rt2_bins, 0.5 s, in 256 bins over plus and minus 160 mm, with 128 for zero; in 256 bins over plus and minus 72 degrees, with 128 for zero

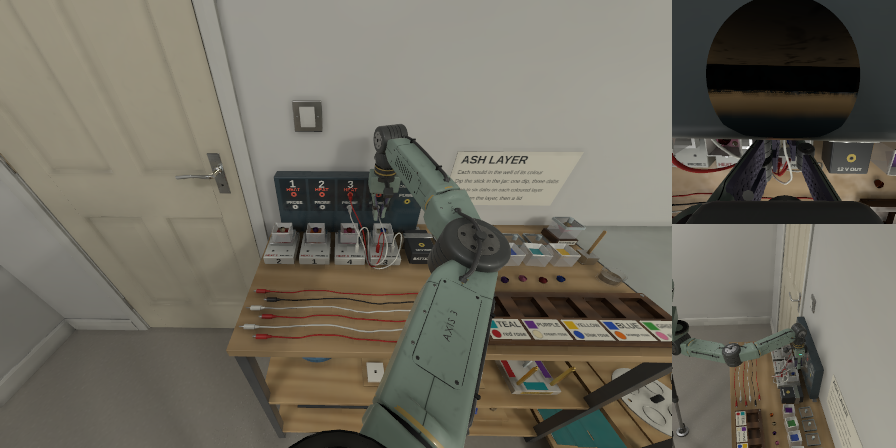R 888 -129 921, 10 0 -100, 2 -100 0, 10. Base. Camera 243 2 1344, 81 1 -59, 2 -100 0

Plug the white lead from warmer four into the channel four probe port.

0 140 128 129 128 128 128 255 128 128 128
